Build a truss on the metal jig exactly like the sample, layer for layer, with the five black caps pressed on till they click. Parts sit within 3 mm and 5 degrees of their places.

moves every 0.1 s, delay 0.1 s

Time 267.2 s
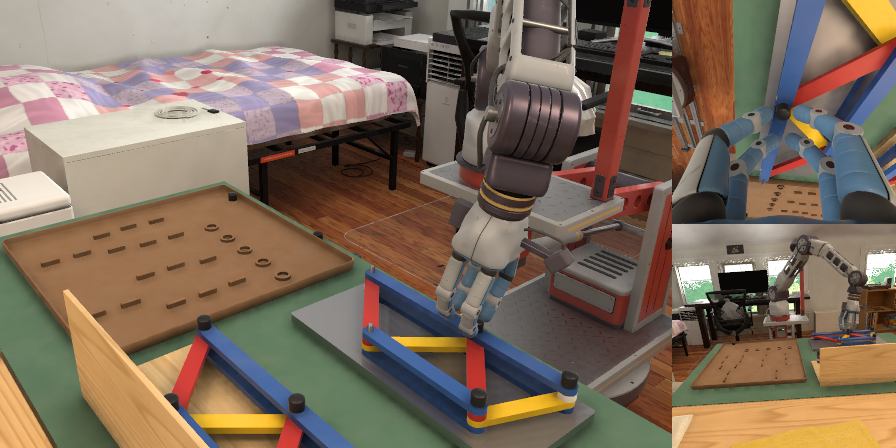C525 R545610426484598513440500420023t518480646i518519646m482510647r482487646e571501497

R499498500499500498500i500499500
R499496501496500495500t500502500
R498495502494500492500
R498494502493500490500
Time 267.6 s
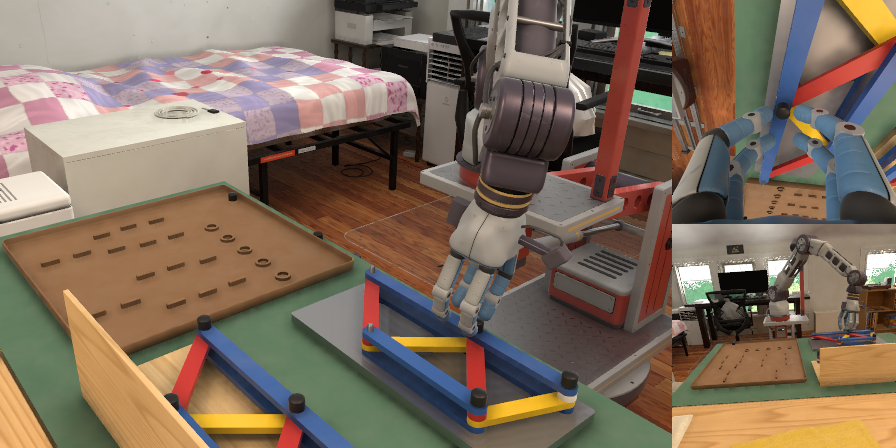C525 R545609426488599509440500420022t518481646i518519646m482518647r482482646e569498500

R498495501494500491500
R498496501495500493500
R499499501497500496500
hold
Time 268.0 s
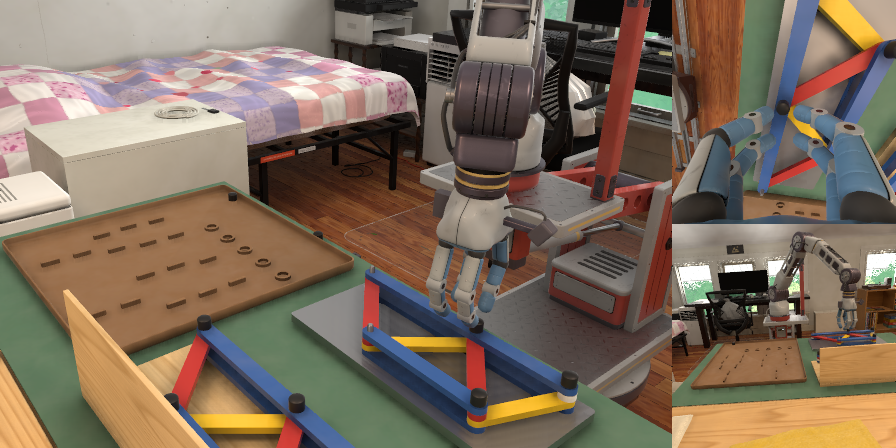C525 R544608427499600501440501420021t518482646i518519646m482518647r482482646e567496503

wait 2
Rt500501500i500498500m500497499r500501500
Rt500504500i500495500m500494500r500504500
Rm500495500
Rt500504500i500495500m500495500r500504500
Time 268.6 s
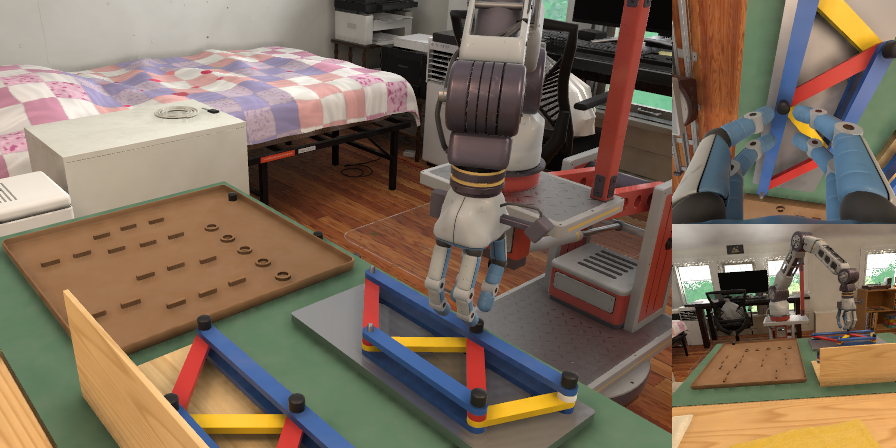C525 R544608427500600500440500420018t518483646i518517646m482516646r482483646e567496503

Rt500504500i500495500m500495500r500504500
Rt500504500i500495500m500495500r500504500
Rt500504500i500495500m500495500r500504500
Rt500504500i500495500m500495500r500505500
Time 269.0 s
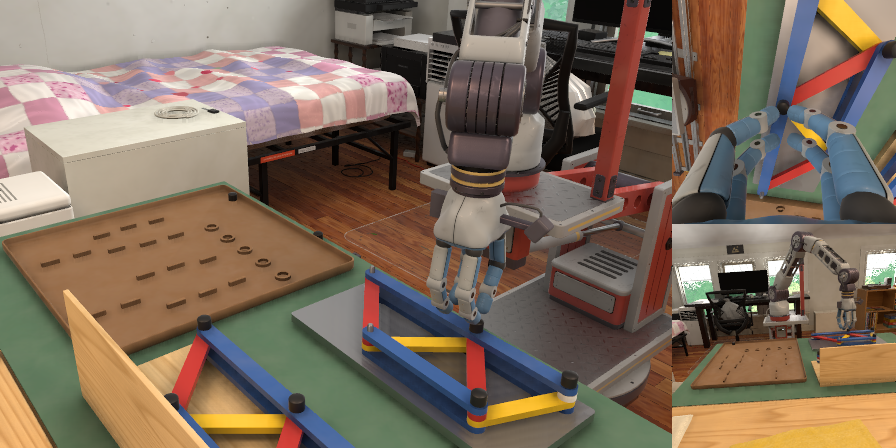C525 R544608427500600500440500420007t518488646i518511647m482510647r482488646e567496503

Rt500504500i500495500m500495500r500505500
Rt500504500i500496500r500505500
Rt500504501r500505500
R500502500t500506497i500489495m500489495r500510495
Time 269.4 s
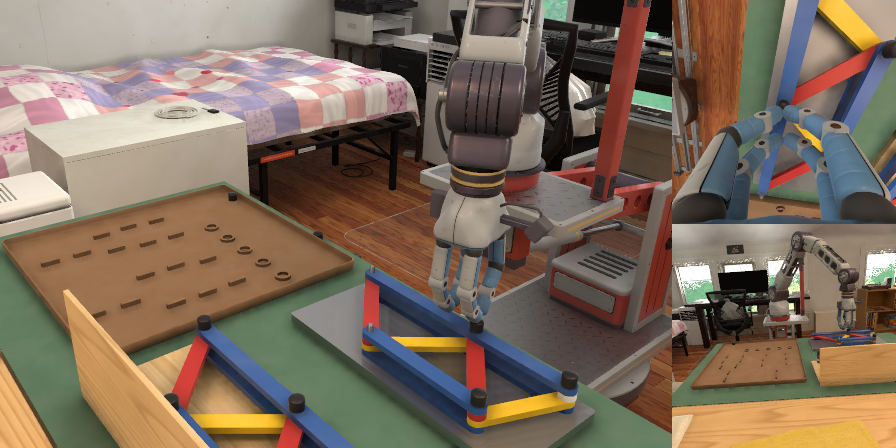C525 R544608427500600500440500420000t518492646i518507647m482506647r482492647e567496503

R500504500t500508496i500487494m500487494r500512494
R501505500t500504498i500492497m500493497r500507497
R501506500r500506498
R501508501
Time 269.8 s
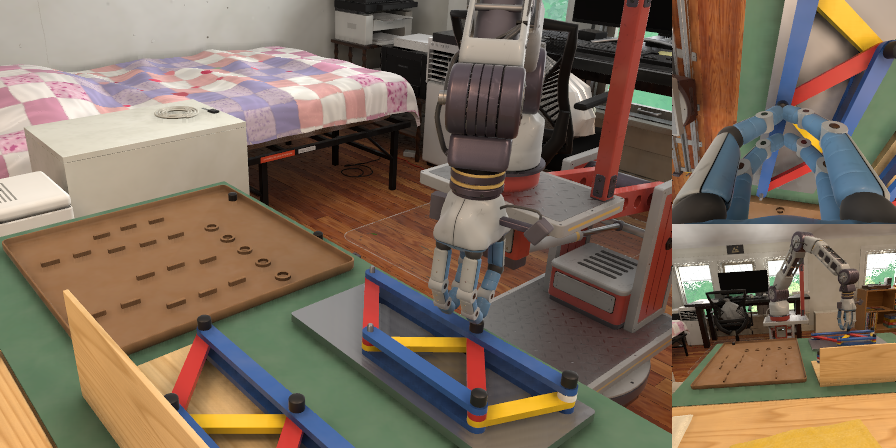C525 R544608426500600500440500420000t518494646i518505646m482505647r482494646e566496503

R500509501t500504498i500494498m500493497
R500511501t500507497i500491496m500489495r500510496
R501511501i500490497
R500500500500500500500
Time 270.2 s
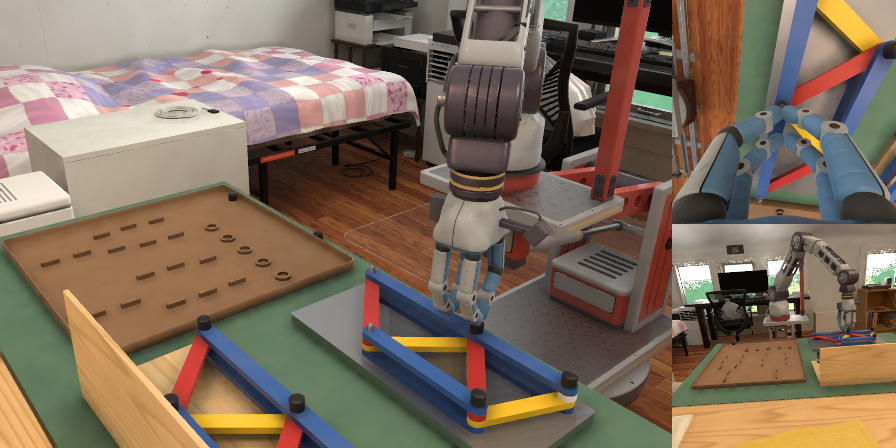C525 R544609426500600499440500420000t518493647i518505646m482505647r482493647e566496503

R500500501501500500500
Ri500490496
Rt500508497i500489495m500488495r500512495
Rt500509496i500488494m500487494r500513494
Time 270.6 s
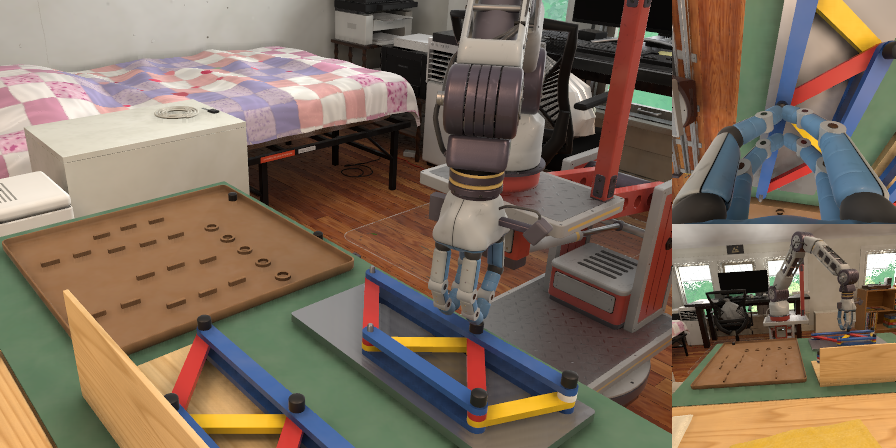C525 R544608426501600499440500420000t518493647i518504647m482505647r482493647e566496503

Rt500510495i500486493m500486493r500514493
R501501501t500511495i500485493m500485492r500516493
R501497501501500500500t500508497i500490495m500489495r500511495
R501494501t500512494i500483491m500482491r500518491
R500494500t500513493i500481490m500481490r500519490
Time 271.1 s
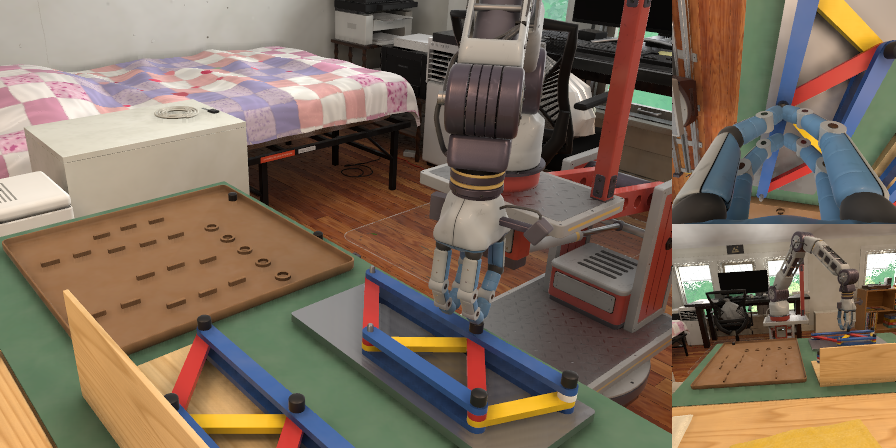C525 R544608427501600500440501420000t518493647i518504647m482505647r482494647e566496503

Rt500514493i500480489m500480489r500520489
Rt500515492i500479488m500479488r500521488
Ri500478487m500477487r500522488
R499499501m500478487
R498498504500498500500t500506496i500489493m500488493r500512493
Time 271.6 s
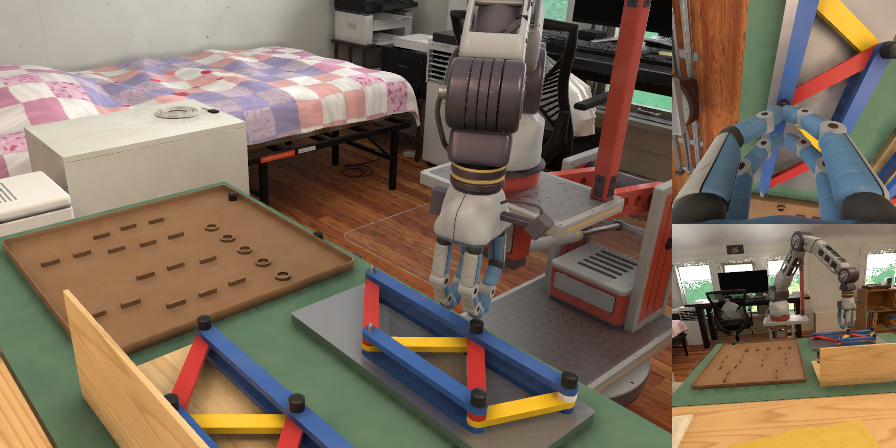C525 R544607427501600500440501420000t518494646i518504647m482505647r482494646e567496504

R495498508500496501500t500492499i500507498m500506498r500494498
R491498514501494501500t500484500i500518500m500518500r500484500
R487498520501491501500t500485501i500518502m500518501r500483501
R483498528501487502500r500488502
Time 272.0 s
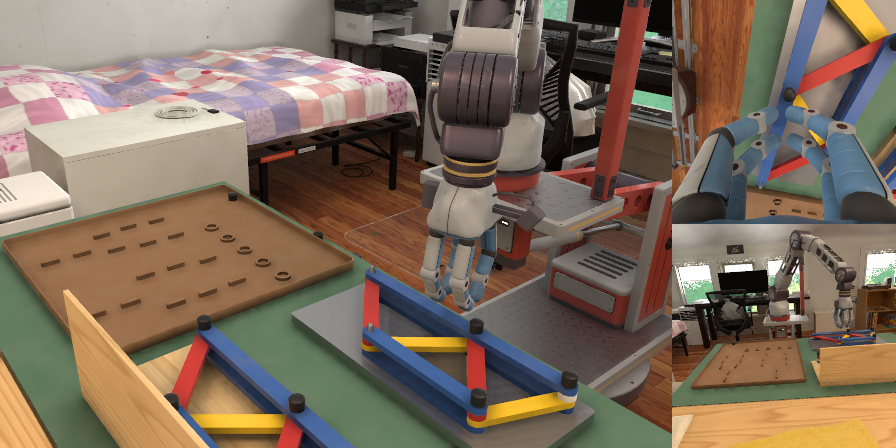C525 R541606432499600501447501415021t518480646i518517646m482517646r482482646e566493507

R480499534501485502500m500505500
R477499538501483503500i500502500m500501500
R475499540501482503500
R475499541502482503500t500501500
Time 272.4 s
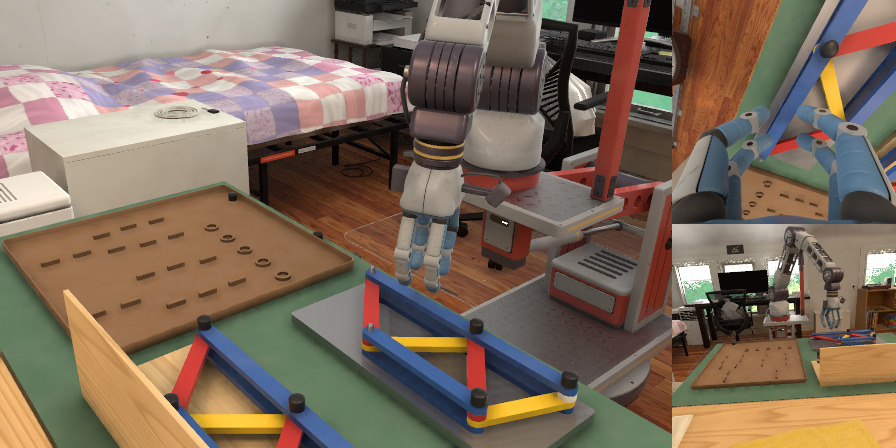C525 R533605446496600501466500406029t518477647i518523647m482522647r482478647e564488514

R475500540502482503500i500499500m500499500r500501500
R475500540501482503500
R475500541500482503500
R475500541500482503500
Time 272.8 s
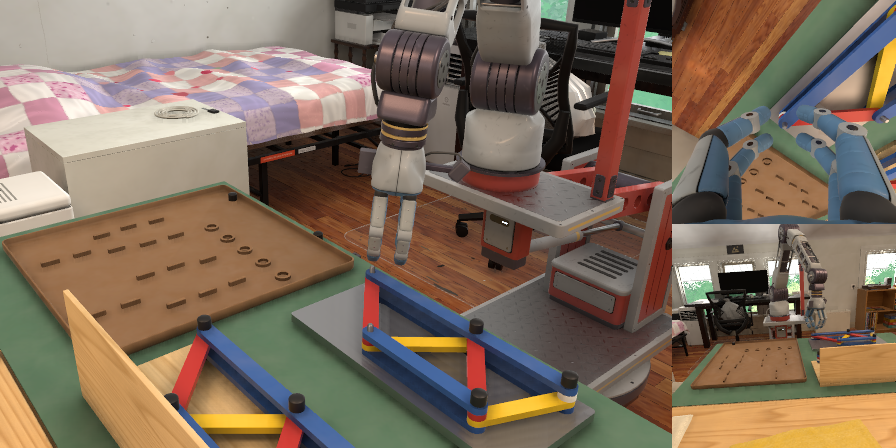C525 R522605463492600501492500400028t518478647i518522647m482522647r482478647e562482524

R475500541500482503500
R475500541500482503500
R475500541500481504500
R475502541500481504500
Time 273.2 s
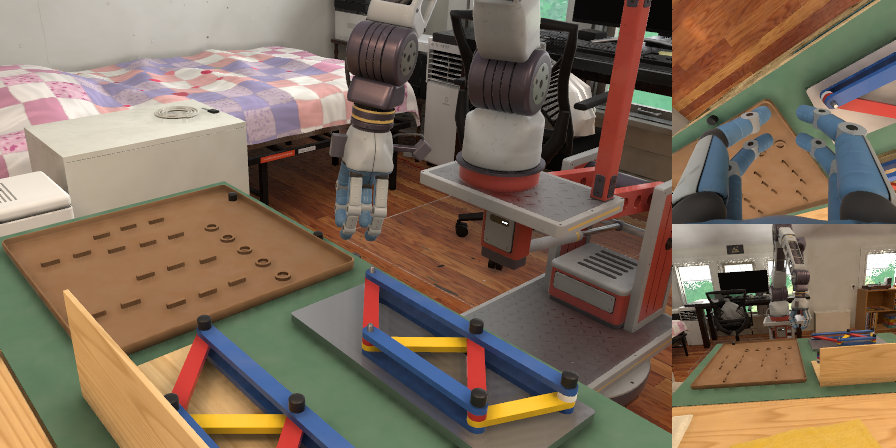C525 R512605480488599497518499402027t518478647i518522647m482522647r482479647e560478535

R475503541500482503500
R475505541500482503500
R476507539499482503500
R478511535499484502500
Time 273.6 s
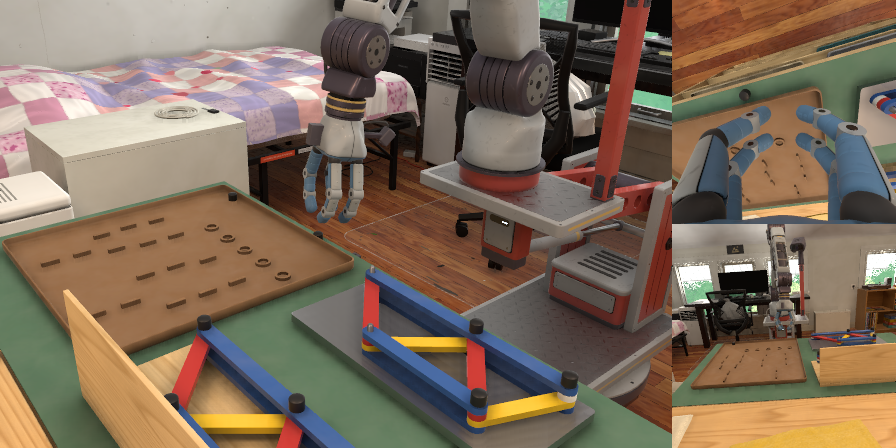C525 R501607497485599492544500410027t518478647i518522647m482522647r482479647e557475544

R482514529499486502500
R488517519500489502500
R494517510500492502500
R497515504
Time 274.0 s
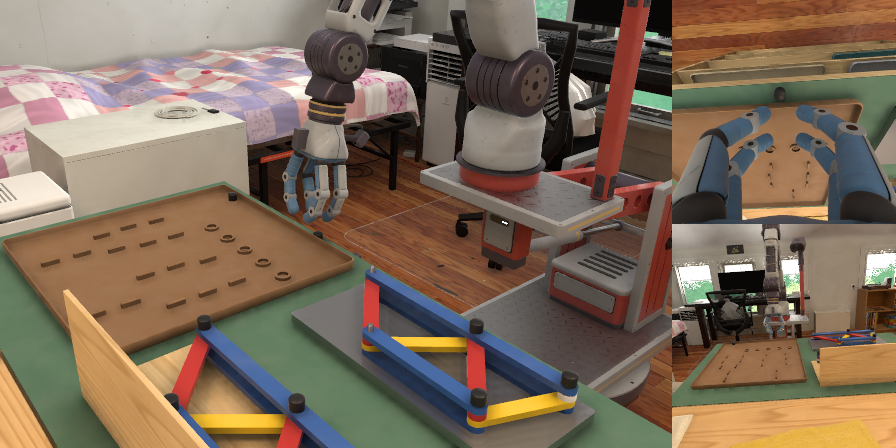C525 R495613508484598488560500420027t518478647i518522647m482522647r482479647e552476548

R500509501
R501505500
hold
hold
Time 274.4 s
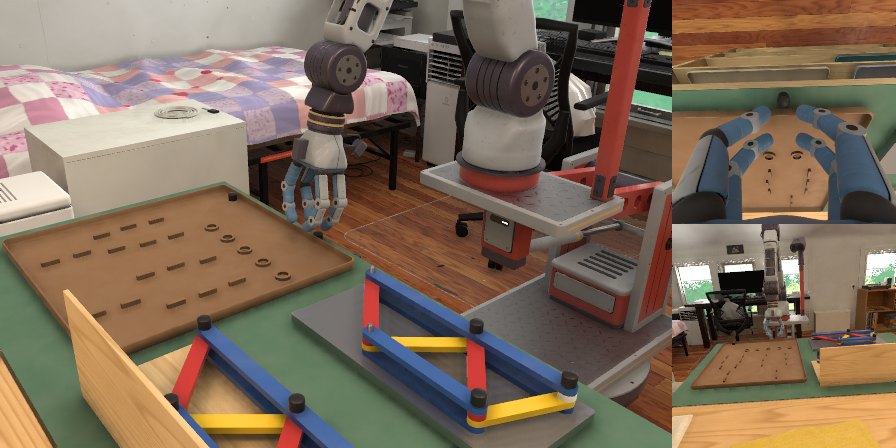C525 R495617508484598487561500421027t518478647i518522647m482522647r482479647e548478547

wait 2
R500504500
R501508500
R501512501
R500512501
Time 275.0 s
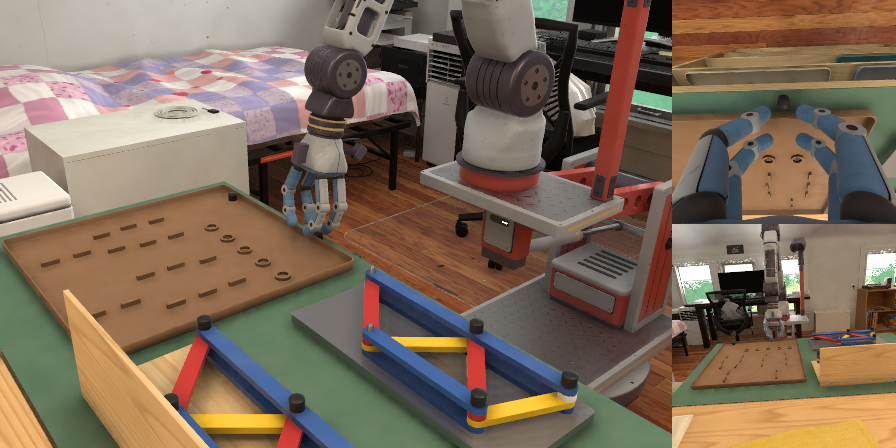C525 R495620508484598487561500421027t518478647i518522647m482522647r482479647e547479545

R500511500
R500507500
R500504500
hold
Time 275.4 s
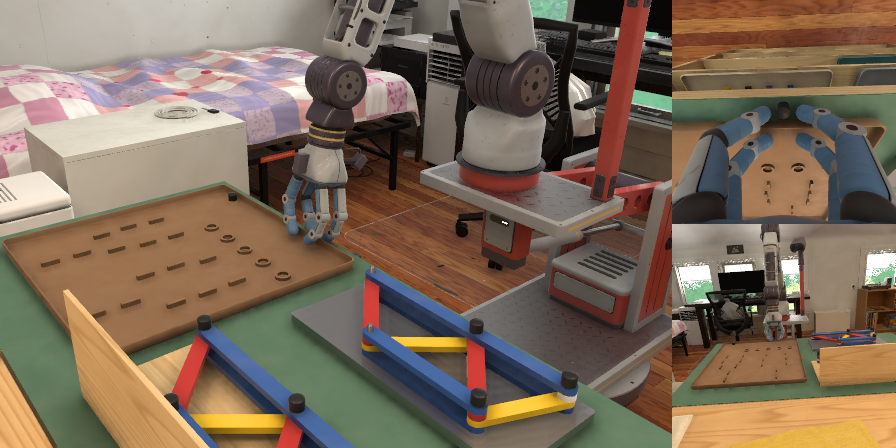C525 R495623508484598487561500421027t518478647i518522647m482522647r482479647e544480544

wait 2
Rt500504500i500496500m500497500r500504500
Rt500505500i500494500m500495500r500505500
Rt500505500m500495500r500506500
Rt500505500i500494500m500495500r500506500
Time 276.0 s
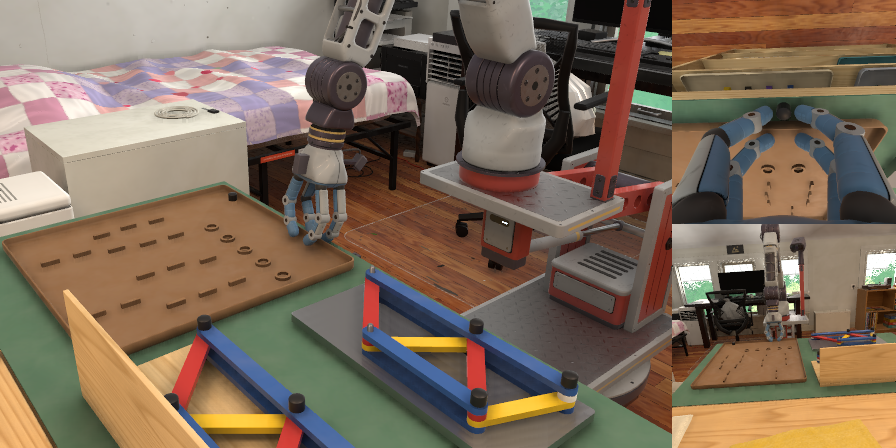C525 R495623508484598487561500421020t518482647i518518647m482518647r482482647e544481544

Rt500505500i500494500m500495500r500506500
Rt500505500i500494500m500495500r500506500
Rt500500499i500499499m500495500r500506500
Rt500499499m500495500r500506500
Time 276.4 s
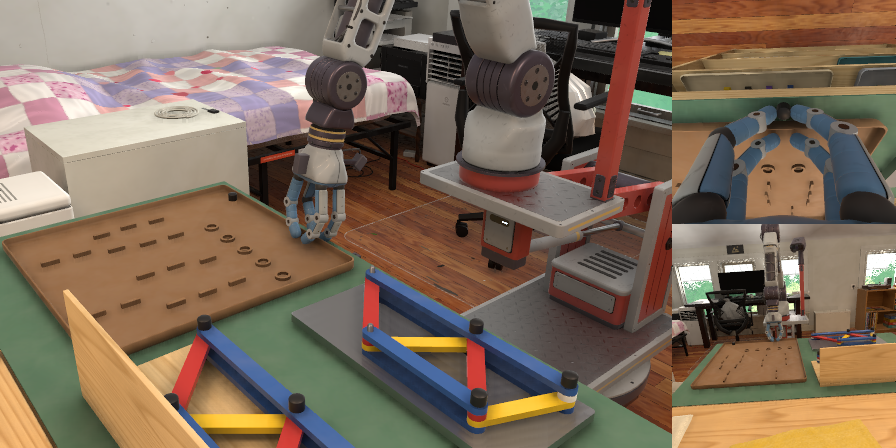C525 R495623508484598487561500421014t518485647i518515648m482513647r482489647e544481544

Rm500495500r500506500
Rm500495500
Rm500495500
Rt500504499i500494498m500495498r500505497
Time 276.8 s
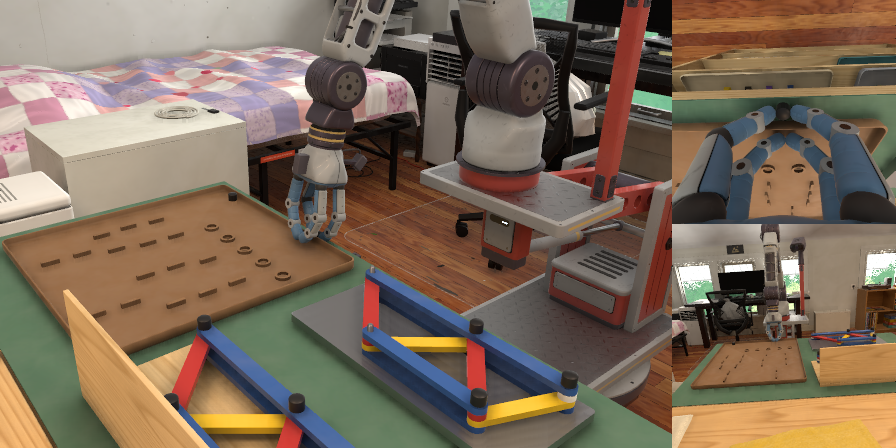C525 R495623508484598487561500421015t518484647i518515647m482508647r482494647e544481544

Rt500506498i500490497m500492496r500509495
Rt500506498i500491497
Rt500506498i500491497m500492496r500509496
Ri500492497
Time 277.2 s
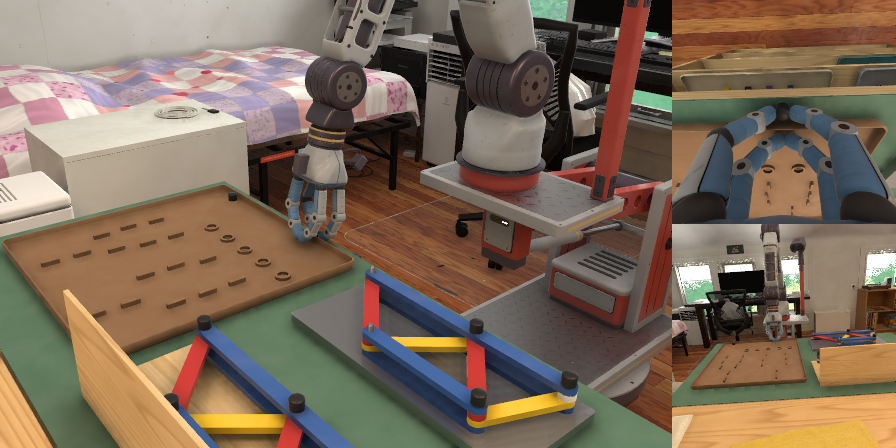C525 R495623508484598487561500421013t518485646i518513646m482507646r482495646e544481544

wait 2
R500496500t500508497i500489496m500490495r500511495
R500491500m500489495r500512495
R500483499
R500477497t500508497i500488496
R501470492
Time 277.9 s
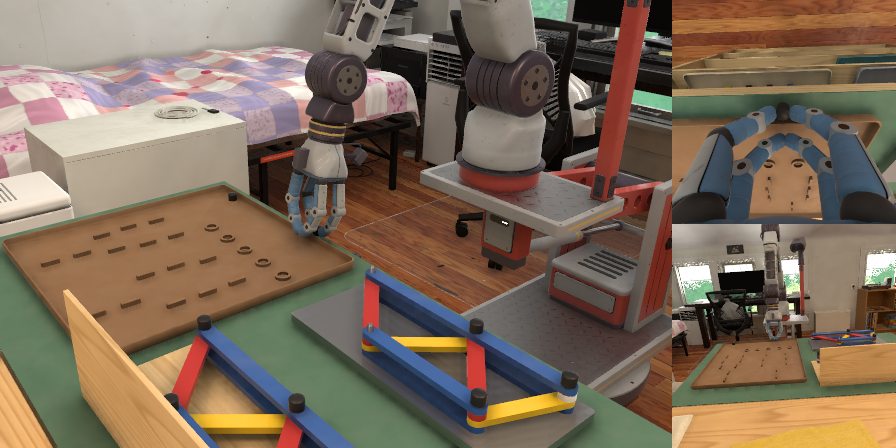C525 R495619508484598487561500421012t518485646i518513646m482507646r482495647e547479545

R503467485
R506467474
R508471464
R509478456
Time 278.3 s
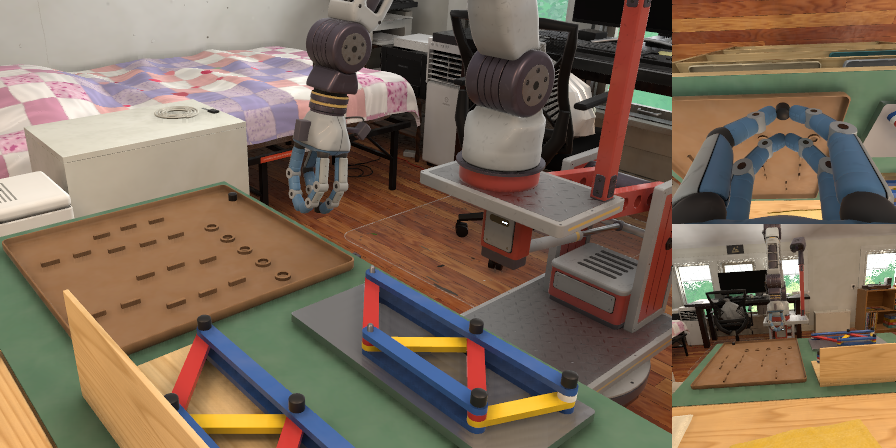C525 R496606502483598487561500421012t518485646i518513647m482507646r482495647e556475549

R510485451
R511491448
R512494447
R512497446
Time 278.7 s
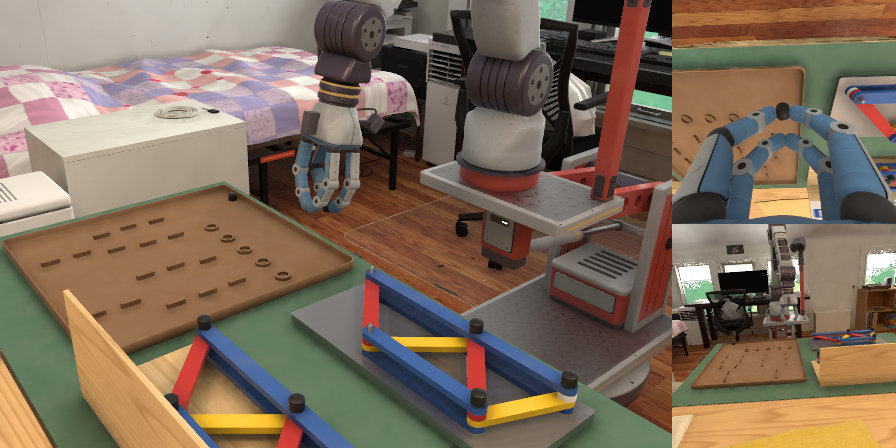C525 R501599479484598488561501421012t518485646i518513647m482507646r482495647e558477539

R512500446
R511501447499500499500
R511501447
R512501447
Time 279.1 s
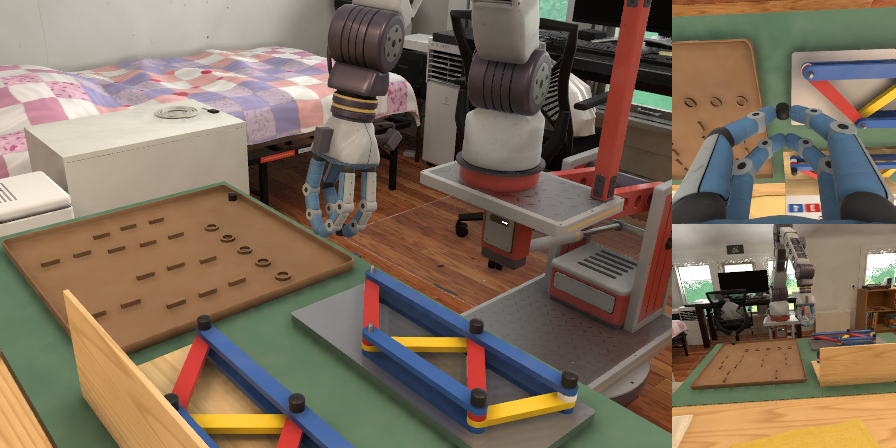C525 R505598459484598488561500421012t518485646i518513647m482507646r482496647e557481530

R512502447
R511503449
R510505452
R509507459
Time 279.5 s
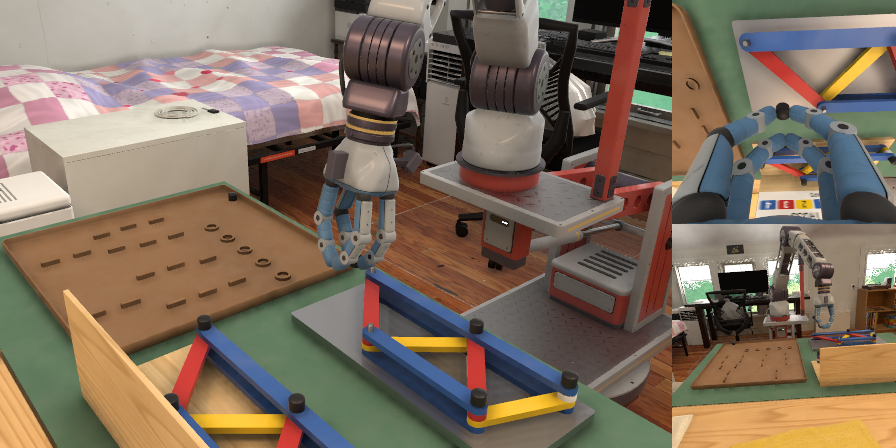C525 R509599437484598488561500421012t518485646i518513647m482507646r482496647e557489516

R507509466
R505512477
R503514486
R502512494
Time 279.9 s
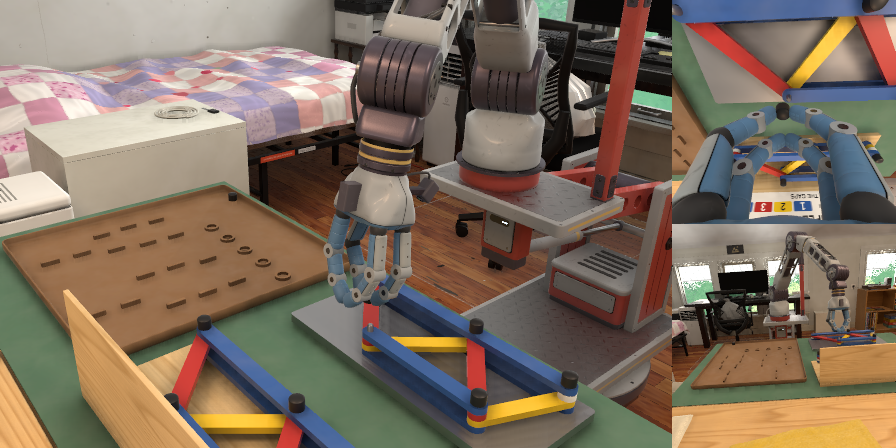C525 R512603423485598488561500421012t518485646i518513647m482507646r482496647e556497506

R501509498
R500505501
hold
hold
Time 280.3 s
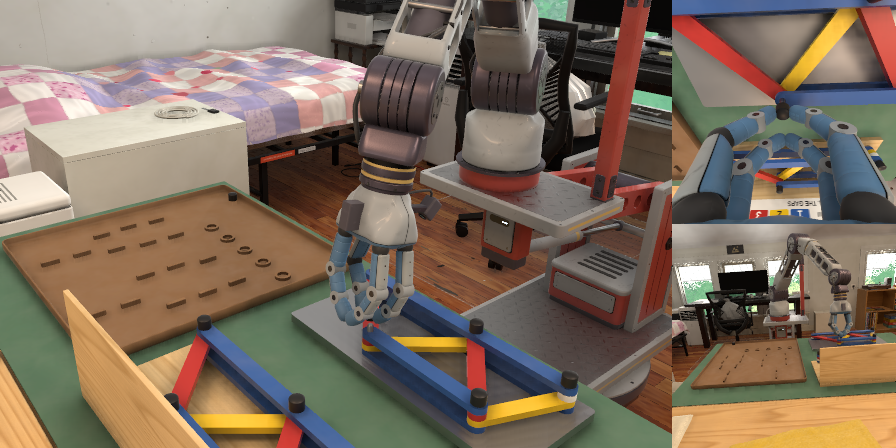C525 R513607421484598487561499421012t518485646i518513647m482507646r482496647e556499504

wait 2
R500501499
R499502499
R499504500
R499505500
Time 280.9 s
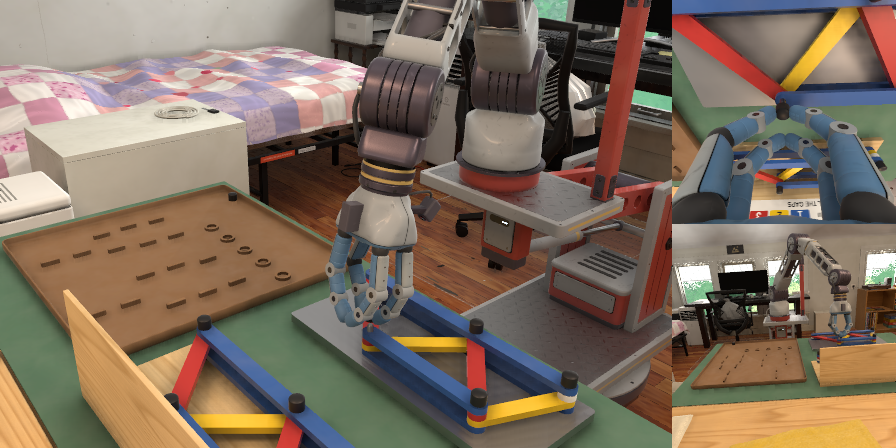C525 R513607421484598487561499421012t518485646i518513647m482507646r482496647e556499504

R500506500
R500506500
R500506500
R500506500
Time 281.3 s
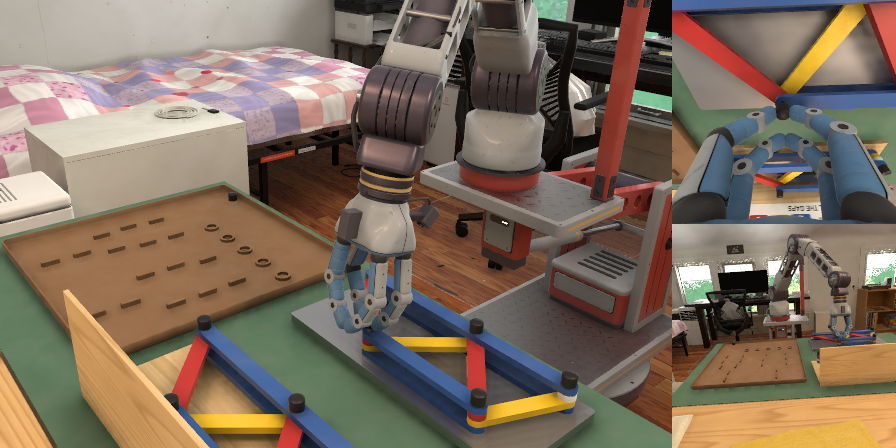C525 R512609421484598487561499421012t518485646i518513647m482507646r482496647e555500503

R500505500
hold
R500500500
hold
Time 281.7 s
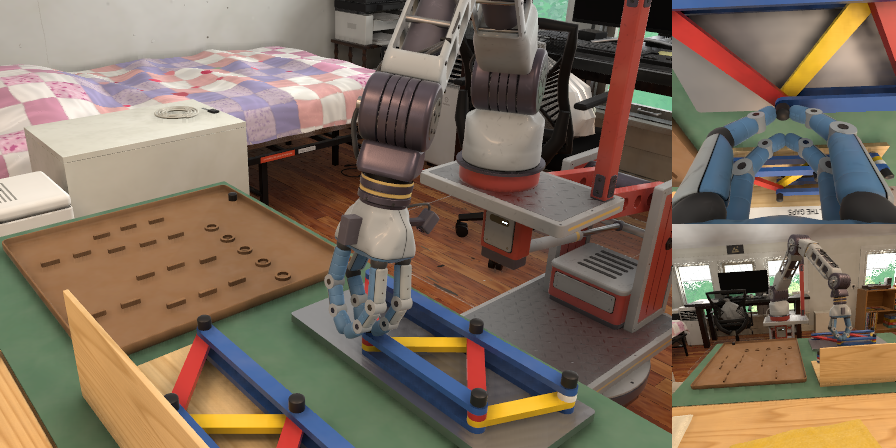C525 R512611421485598487561499421012t518485646i518513647m482507646r482496647e555501503

R500500500
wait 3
Rt500504499i500494498m500494498r500506498
Rt500501500i500499500m500499500r500501500
R500499500t500499500i500501500m500501500r500499500
hold
Rt500499499i500501499m500501499r500499499
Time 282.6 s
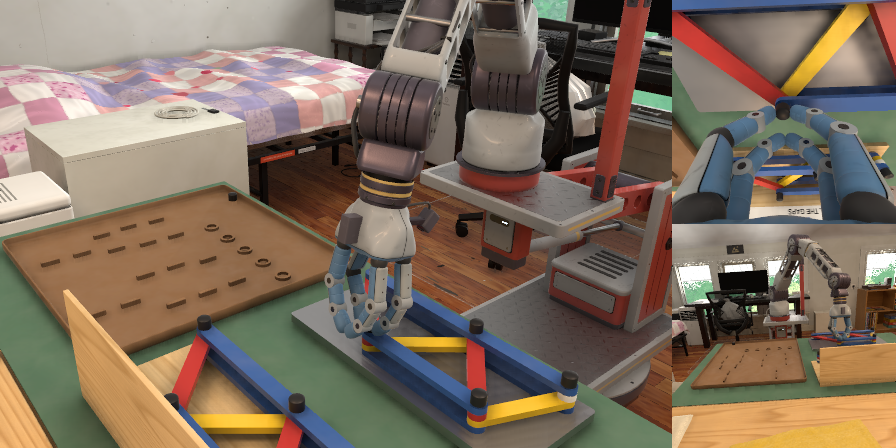C525 R512610421485598487561499421014t518484647i518514647m482508647r482494647e555501503

Rt500499500
Rt500495500i500505500m500505500r500495500
Rt500495500m500509500r500492500
Ri500503500r500489500
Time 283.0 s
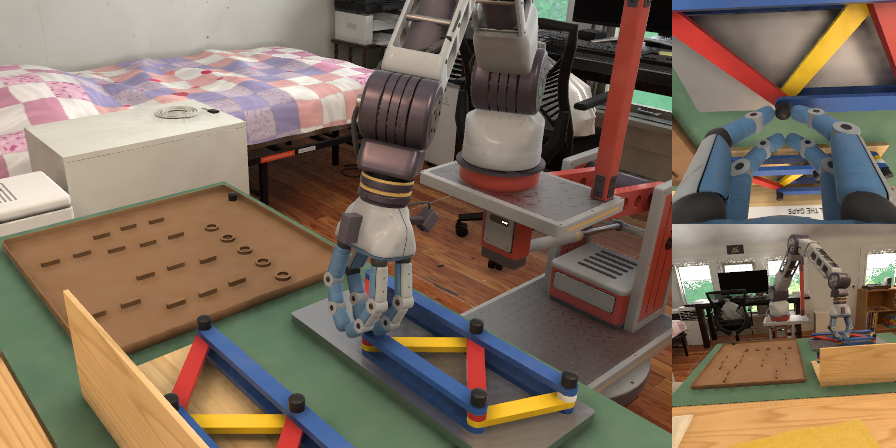C525 R512610421484598487561499421018t518482646i518516646m482510646r482493646e555500503

Rt500499500m500506500
R500499500501500499500t500502500i500499500
R499497499504500496500t500503500
R498496499506501493500
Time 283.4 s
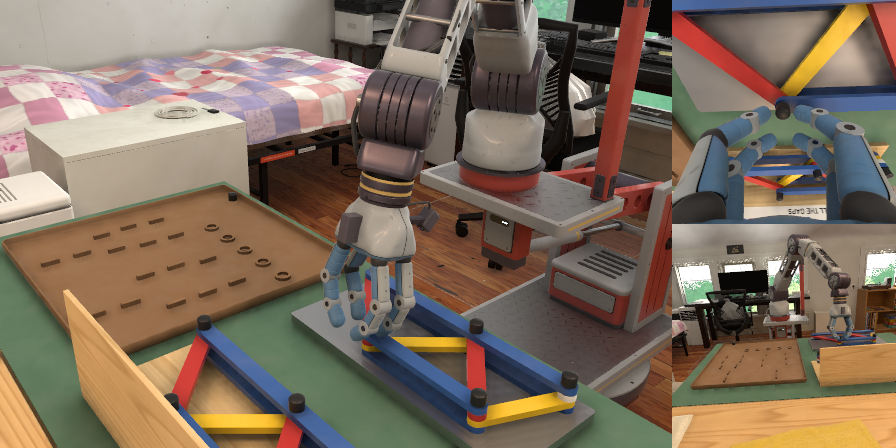C525 R513610421486598488561500421023t518479646i518519647m482518646r482482646e554501502

R498495499507501491500
R499494500507500491500
R499496500506500493500
R500498500503500496500
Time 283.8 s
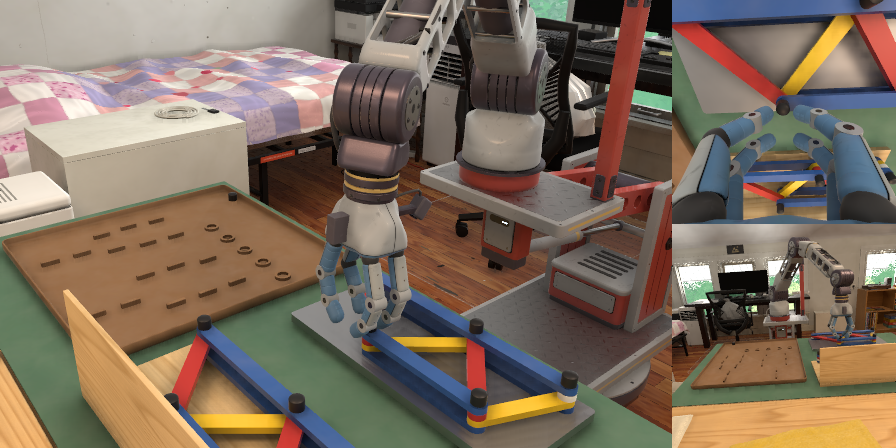C525 R512608421496600497561500421021t518481646i518518647m482518646r482482647e551505500

R500500500
hold
hold
Rt500503500i500496500m500497500r500503500
Rt500504500i500495500m500496500r500505500
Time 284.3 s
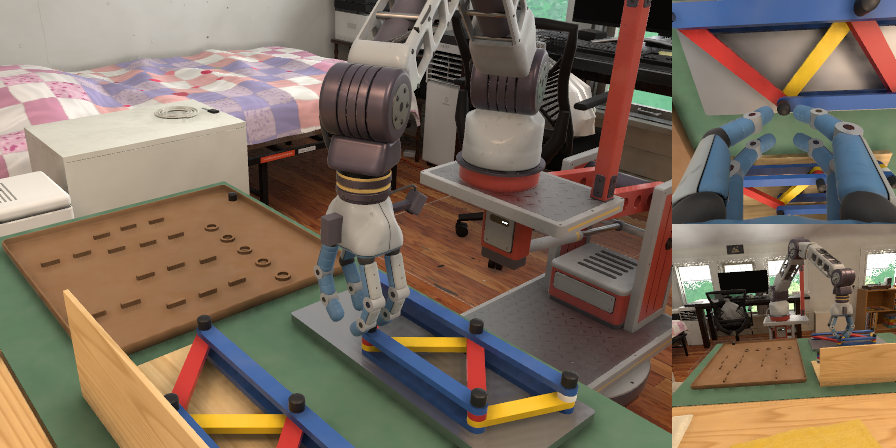C525 R512608421500600500561500421021t518481646i518518647m482518646r482482647e550507499

Rt500504500i500495500m500496500
Rt500504500i500494500m500495500r500505500
Rt500504500i500494500m500495500r500505500
Rt500504500i500494500m500495500r500505500
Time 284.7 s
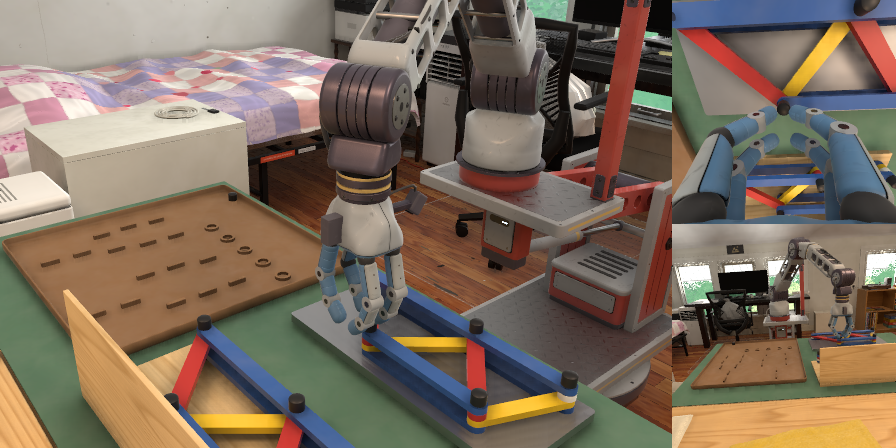C525 R512608421500600499561500421011t518486646i518513647m482514646r482487647e550507499

Rt500504500i500494500m500495500r500505500
Rt500504500i500495500m500495500r500505500
Rt500504500m500495500r500505500
Rt500504500m500496500
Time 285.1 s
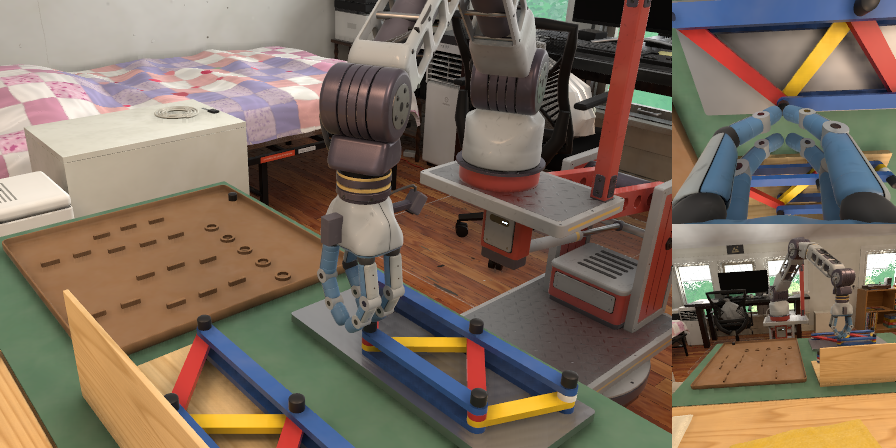C525 R512608421500600499561500421000t518491646i518506647m482508647r482492647e550507499

R500501500t500502499i500495498m500496498r500504498
R500503500t500510495i500483491m500484492r500516492
R500505500501500500500t500505498i500491496m500492496r500509496
R500505500t500504499i500494498m500494498r500506498
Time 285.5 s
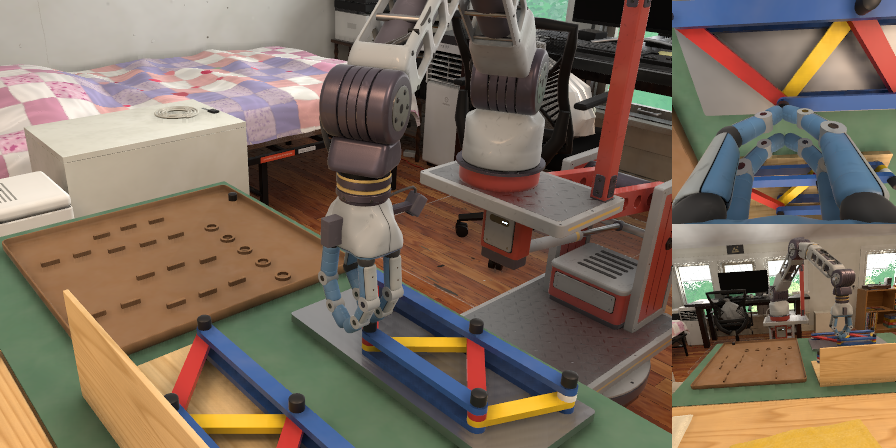C525 R512608421500600500561500421000t518493646i518504646m482506646r482495647e550507499

R500507500t500503499i500495498m500495498
R500508501
R499510501500500500500r500506497
R499512501t500512494i500483492m500482491r500518490
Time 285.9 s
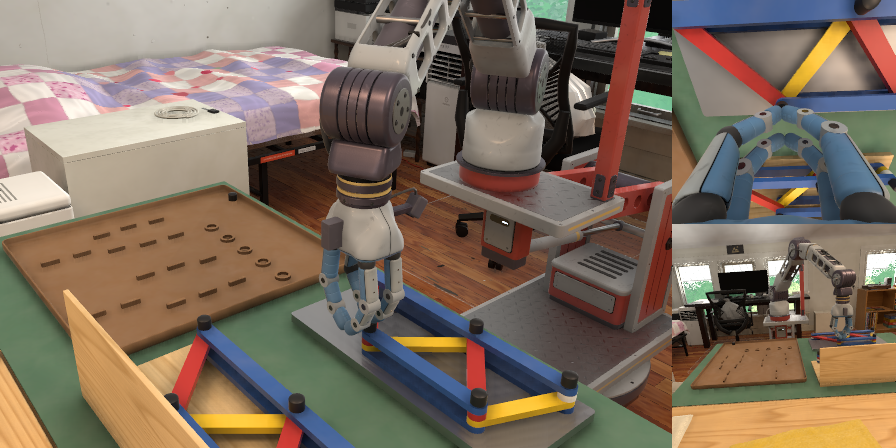C525 R512609421500600500561500421000t518492647i518504645m482506647r482494647e550508498

R499510501t500521488i500472483m500470481r500530481
R500500500t500523487i500469481m500469480r500531480
R500500500t500518491i500475487m500475486r500525486
Rt500515493i500480489m500478488r500522488
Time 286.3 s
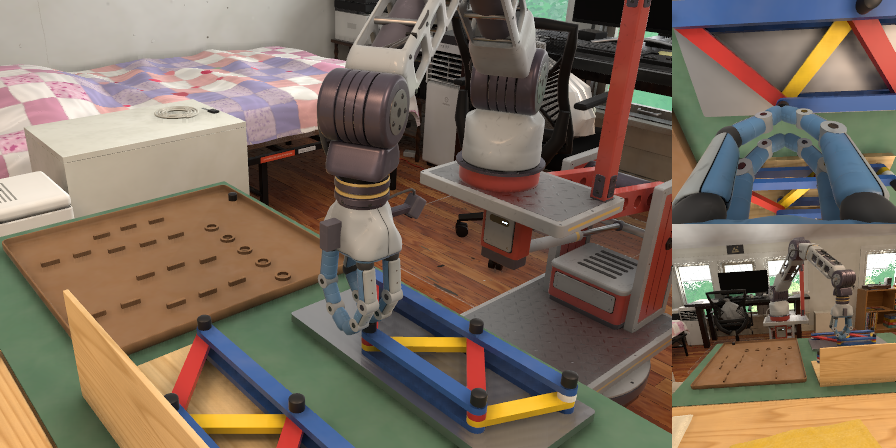C525 R512609421500600500561500421000t518493646i518503645m482505646r482496646e550508498

Rt500516492i500478487m500477487r500523487
Rt500518491i500477487m500476486r500524486
Ri500476486m500475485r500526485
R500499501t500516492i500480488m500478488r500522487
R500494501t500508496i500490495m500488494r500512494
R500493500t500502498i500498499m500497498r500503498
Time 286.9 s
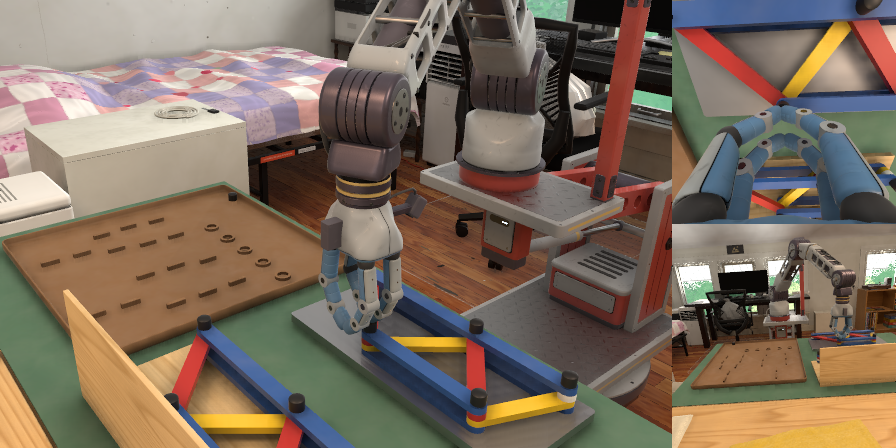C525 R512609421500600500561500421000t518492646i518503646m482505646r482495646e550508498

R499495500i500498499
Rt500502499i500498499m500497498
Rt500502499r500504498
hold
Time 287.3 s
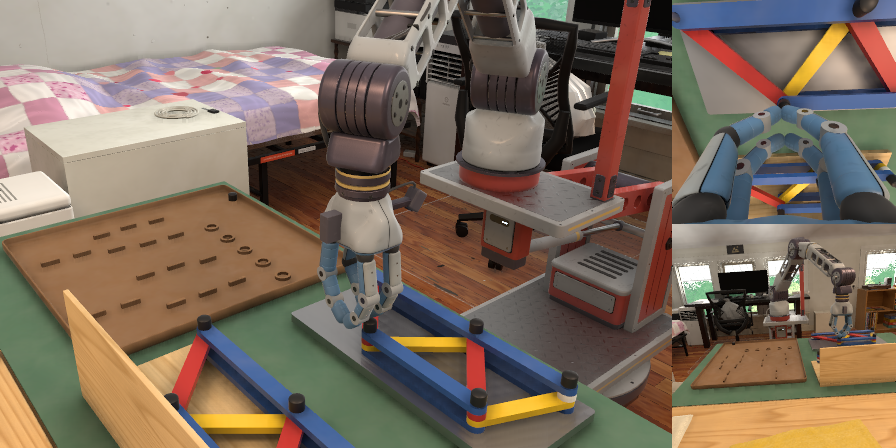C525 R512607421500600500561500421000t518491646i518504646m482507646r482494646e550507499

R500500502t500501499i500500499m500498499r500501499
R498499505t500494500i500508500m500506500r500493500
R494498511t500488500i500517501m500514500r500485500
R491498518499500501500t500487501i500518502m500516501r500483501
R488498526i500513501r500488501
